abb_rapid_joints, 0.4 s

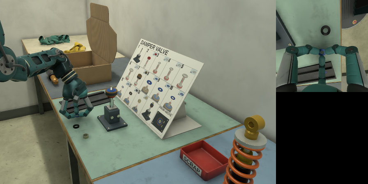R joints -44 0 84 -40 -84 -88, 340 155 13, 0 0 -100, -73 68 0, 18, tips 0 -17 136, 15 9 136, -15 9 136. Torso joints 813. Base. Camera 128 -654 501, 47 77 -42, 86 -51 3
MoveAbsJ [-44.4,-0.3,84.3,-40.4,-83.6,-87.9], vmax, fine, tool0;
g_MoveTo 17.6;
Set_thumb [0.0,-17.0,136.4];
Set_index [14.9,8.6,136.4];
Set_middle [-14.9,8.6,136.2];
Set_torso [813.3];
Set_base [0.0,0.0,0.0];

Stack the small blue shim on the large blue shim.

MoveAbsJ [-39.0,-2.0,102.6,-38.5,-88.9,-107.9], vmax, fine, tool0;
g_MoveTo 3.0;
Set_thumb [0.0,-13.8,134.3];
Set_index [9.9,5.6,133.5];
Set_middle [-10.9,6.4,133.6];
